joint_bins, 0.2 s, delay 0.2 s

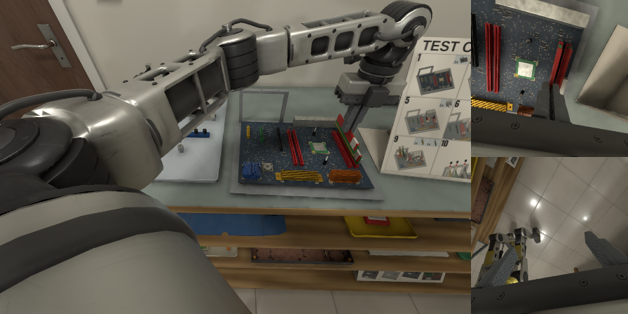R joints 150 -11 116 95 31 82 115, 334 -439 272, 0 0 -100, 0 -100 0, 110. L joints 91 22 -80 61 -94 99 83, 566 151 92, -1 0 -100, 69 -73 0, 4. Torso joints 357. Base. Head 46 45. Camera 97 59 373, 49 52 -70, 72 -69 0

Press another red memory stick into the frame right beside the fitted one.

128 128 128 128 128 128 128 255 127 128 128 128 128 127 128 0 128 128 128 128 128 128
